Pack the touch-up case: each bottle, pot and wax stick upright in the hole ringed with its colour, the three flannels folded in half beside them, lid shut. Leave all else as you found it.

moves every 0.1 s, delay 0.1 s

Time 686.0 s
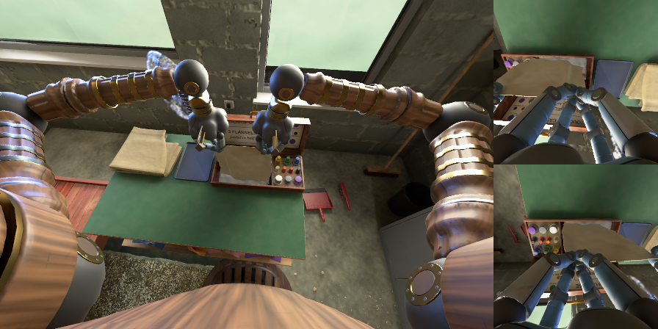C557 R518642357492599506434490575000t500490681i511498682m499509683r489501684e624585330 L472642360508600504425509435000t500510680i512504681m500492683r486496681e366579332

R499507502 L498508498
R499509502 L497509498
R499510502 L497510498
R500509502 L498510498
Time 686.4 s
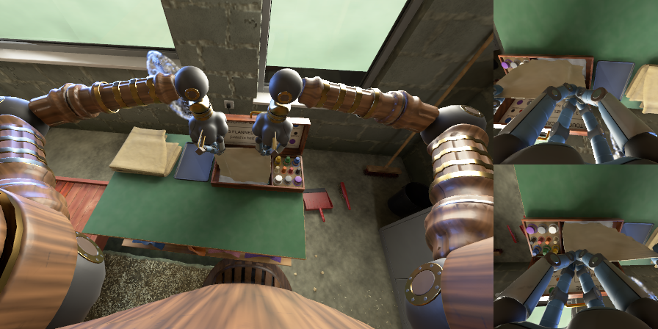C557 R518646359492599506434490575000t500490681i511498682m499509683r489501684e624587330 L471646360508600504425509435000t500510680i512504681m500492683r486496681e365581331

R500509502 L498510498
R500509502 L498509498
R499508502 L497508498
R500507501 L497507498
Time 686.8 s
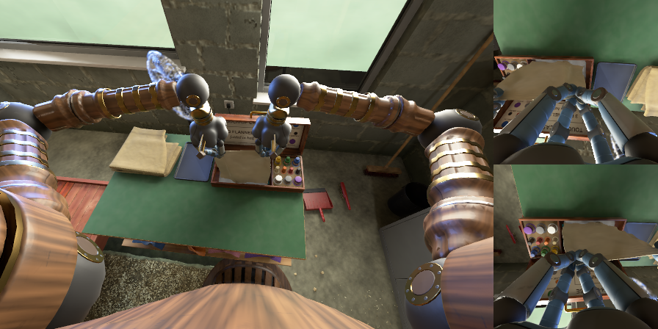C557 R518651360491599506434490575000t500490681i511499682m499509683r489501684e624590329 L471650360508600504425509435000t500510680i512504681m500492683r486496681e365584330

R500505501 L498505498
R500503500 L499503498
hold
L499500499
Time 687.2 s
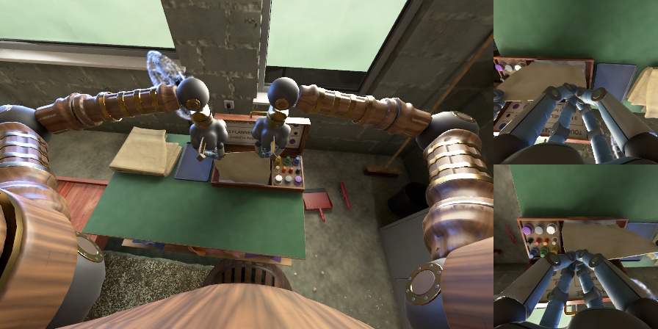C557 R518653361492599506434490575000t500490681i511498682m499509683r489501684e623591329 L471653359508600504425509435000t500510680i512504681m500492683r486496681e364586329

hold
hold
hold
hold
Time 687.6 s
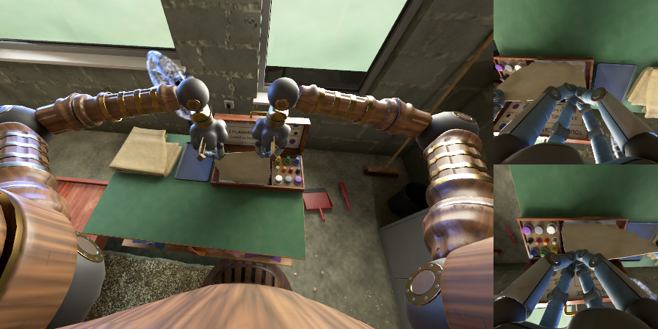C557 R518653361492599506434490575000t500490681i511498682m499509683r489501684e624591329 L471653359508600504425509435000t500510680i512504681m500492683r486496681e364586329

hold
hold
hold
hold
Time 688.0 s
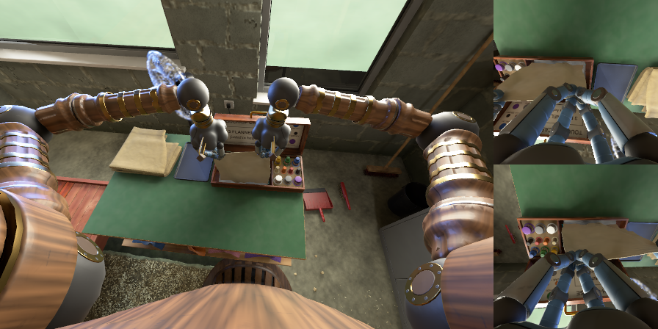C557 R518653361492599506434490575000t500490681i511498682m499509683r489501684e624591329 L471653359508600504425509435000t500510680i512504681m500492683r486496681e364586329

hold
hold
hold
hold
